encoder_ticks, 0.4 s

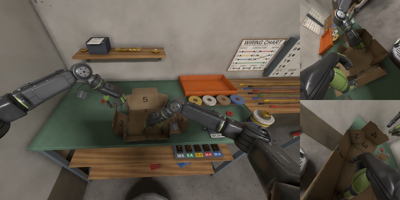R joints 55 31 -71 89 84 -58 -40, 458 -36 14, 0 1 -100, 7 100 1, 66, tips 17 -9 122, 15 99 125, 6 44 75, -10 40 66, -21 39 60. L joints 81 44 -79 87 105 -68 -48, 518 152 164, 7 7 -100, -9 99 6, 40, tips 15 -19 124, 24 -74 125, 6 -74 125, -10 -39 64, -22 -40 58. Torso joints 471. Base. Camera 103 -4 594, 72 -3 -69, -5 -100 0
2674,2402,1244,3061,3000,1386,1593,66,17,-9,122,15,99,125,6,44,75,-10,40,66,-21,39,60,2974,2547,1145,3035,3239,1278,1504,40,15,-19,124,24,-74,125,6,-74,125,-10,-39,64,-22,-40,58,471,0,0,2048

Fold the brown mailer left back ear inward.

2669,2394,1228,3047,2985,1380,1595,51,18,-7,123,18,91,127,6,44,75,-10,41,66,-21,40,59,2962,2445,1153,2870,3209,1375,1349,40,15,-19,124,24,-74,125,6,-74,125,-10,-40,66,-21,-40,59,470,0,0,2048
